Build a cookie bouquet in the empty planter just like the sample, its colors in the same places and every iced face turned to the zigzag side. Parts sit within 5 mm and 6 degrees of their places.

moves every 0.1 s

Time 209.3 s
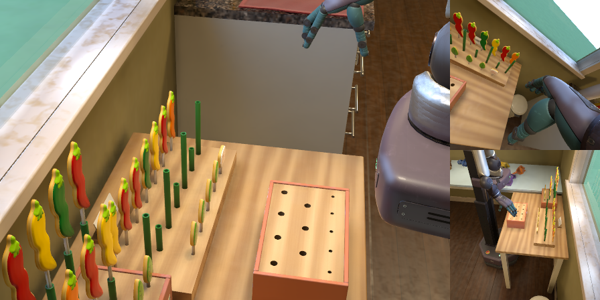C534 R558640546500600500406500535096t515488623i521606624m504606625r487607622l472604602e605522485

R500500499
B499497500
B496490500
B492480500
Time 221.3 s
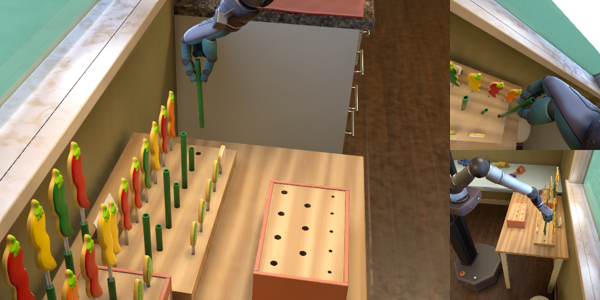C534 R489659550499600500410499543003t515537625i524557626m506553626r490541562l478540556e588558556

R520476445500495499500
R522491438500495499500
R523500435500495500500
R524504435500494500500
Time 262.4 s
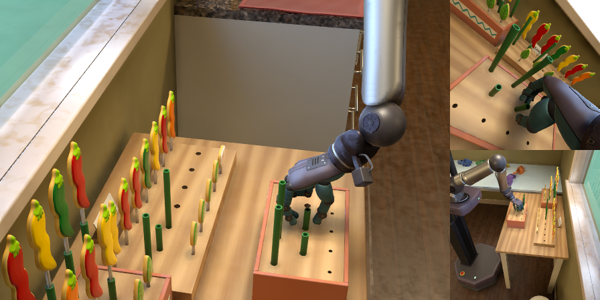C534 R540693475503600502402502517028t514524624i523568625m506565625r490541564l478539558e569567521

Rr500500502
Ri501498500m500501500
R501494501i500499500r500499501
R501485501e507489505
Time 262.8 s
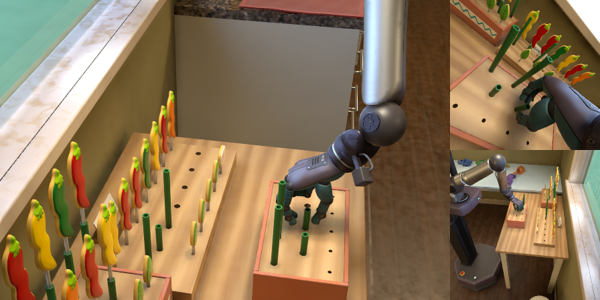C534 R540692475503600502402502517025t515527624i524567625m506567625r490540566l478539559e569567521

R501471501e514477507
R501458501
R497447501500502501500
R491441503500504501500
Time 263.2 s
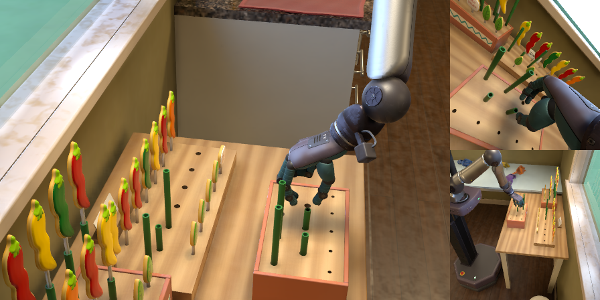C534 R539679475502600502402502518025t515527624i523567625m506567625r490540566l478539559e575558523

R479444505499506501500
R465453509499508500500e523475509
R452468512499508500500e508493510
R442485514499508500500
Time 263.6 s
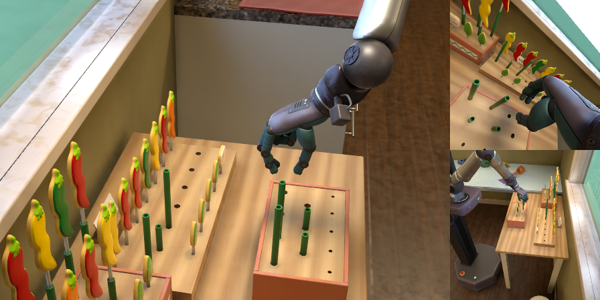C534 R527665478502600501404501526025t515527624i523567625m506567625r490540566l478539559e583548525

R438499515499508501500
R436507516500508501500
R436510516500508501500
R436510516500508501500
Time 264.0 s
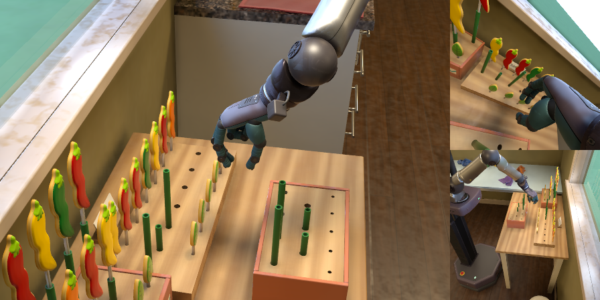C534 R509667482502600501406501534025t515527624i523567625m506567625r490540566l478539559e577555526

R436511516499508502500
R436511516499508502500
R440510515500508502500
R448509514500507501500
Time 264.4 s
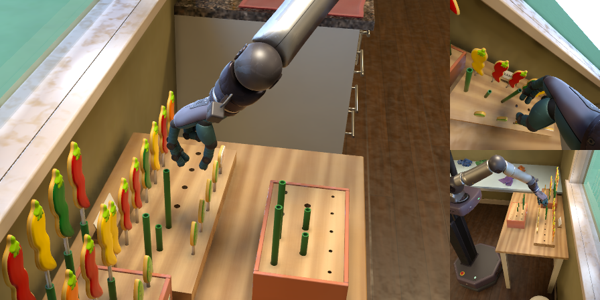C534 R488670487501600500409501542025t515527624i523567625m506567625r490540566l478539559e569567525

R459507511500506501500
R470505508
R481503505
R491501504500501501500
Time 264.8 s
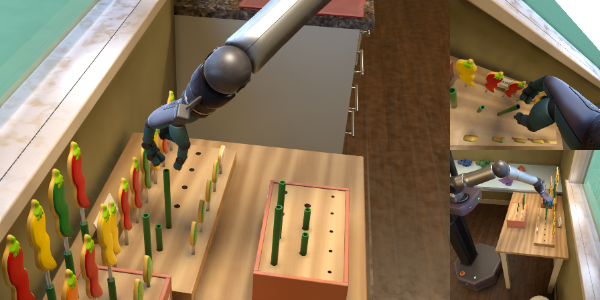C534 R476673490500600500411500546025t515527624i523567625m506567625r490540566l478539559e565575523

R497499502
hold
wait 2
R501508501
R501517501500501500500
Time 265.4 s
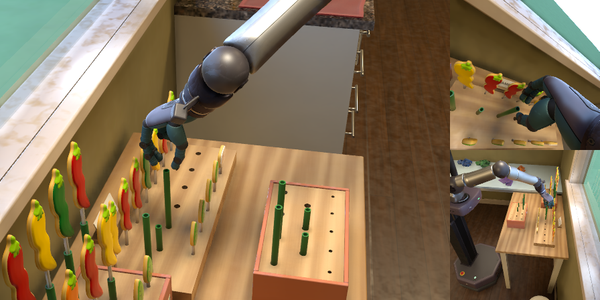C534 R475673491500600500412500547025t515527624i523567625m506567625r490540566l478539559e565576523

R501526500
R501531500
R502529500
R502524500
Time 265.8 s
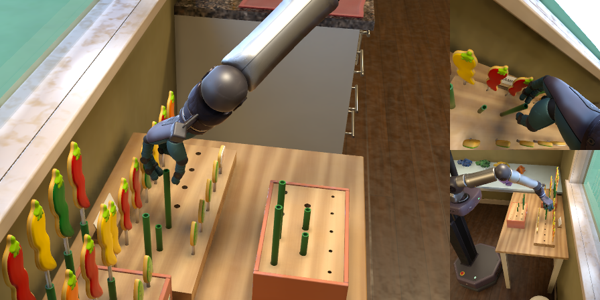C534 R475682490500600500412500548025t515527624i523567625m506567625r490540566l478539559e563582522

R501516501
R501510501
hold
R502502501
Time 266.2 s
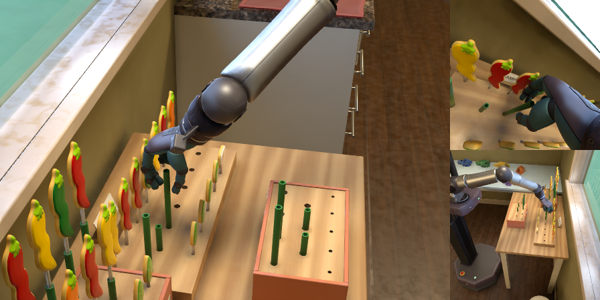C534 R475687491500600500412500548025t515527624i523567625m506567625r490540566l478539559e562585521

hold
hold
hold
R501499500t500505500i500496500m500495500
hold
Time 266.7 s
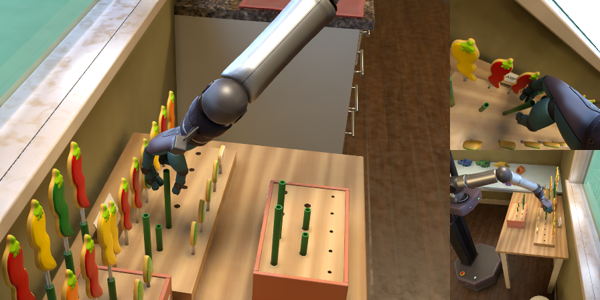C534 R475687491500600500412500548025t515527624i523567625m506567625r490540566l478539559e562585521

Ri500496500m500495500
Rt500504500i500496500m500495500
Rt500504500i500496500m500495500
Rt500504500i500496500m500495500
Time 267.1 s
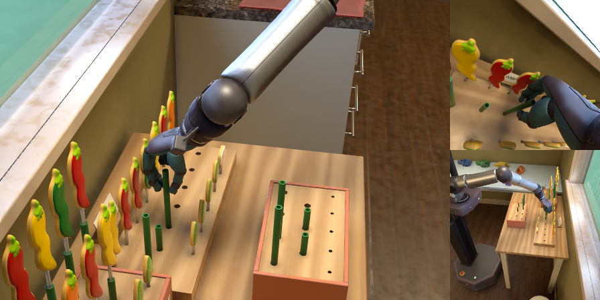C534 R475687490500600500412500548011t515533624i523561625m506559625r490540566l478539559e562585521

Rt500504500i500496500m500495500
Rt500504500i500496500m500495500
Rt501500500m500495500
Rt501503499i500499499m500499499l501500500
